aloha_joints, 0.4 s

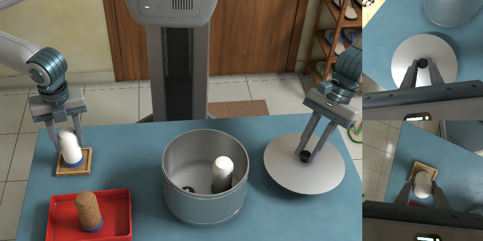R joints 89 46 -95 115 -93 85 -134, 545 -223 85, 0 0 -100, -39 92 0, 49. L joints -49 99 30 122 85 -40 -1, 519 403 73, 38 -32 -87, -64 -77 0, 29. Torso joints 668. Base. Camera 1305 170 965, -70 -8 -71, -10 99 -2
[-0.859, 1.729, 0.523, 2.135, 1.484, -0.703, -0.020, 0.23, 1.558, 0.802, -1.659, 2.003, -1.621, 1.488, -2.334, 0.38, 0.668, 0.000, 0.000, 0.000]

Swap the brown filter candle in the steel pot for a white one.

[-0.846, 1.722, 0.527, 2.139, 1.492, -0.718, -0.024, 0.00, 1.708, 0.786, -1.613, 1.993, -1.463, 1.581, -2.341, 0.30, 0.664, 0.000, 0.000, 0.000]
